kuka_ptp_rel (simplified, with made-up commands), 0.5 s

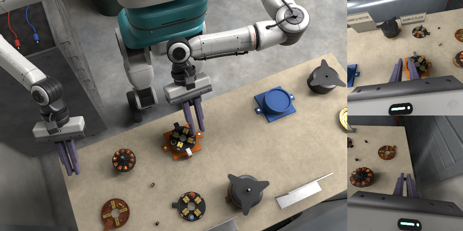R joints 76 88 -92 121 -134 50 59, 496 -429 923, 64 -9 -76, -15 -99 0, 10. L joints 86 5 -96 105 -134 95 105, 492 -35 949, 64 6 -77, 9 -100 0, 18. Torso joints 380. Base. Camera 747 -205 1788, -35 13 -93, 30 95 1

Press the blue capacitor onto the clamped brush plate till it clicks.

R: PTP_REL {A1 6.54, A2 -9.66, A3 4.67, A4 8.97, A5 3.67, A6 16.47, A7 5.36}
R: GRIP(0.0)
L: PTP_REL {A1 5.14, A2 18.08, A3 2.50, A4 15.02, A5 4.27, A6 -0.65, A7 -4.02}
SET_torso({t1 2.7})
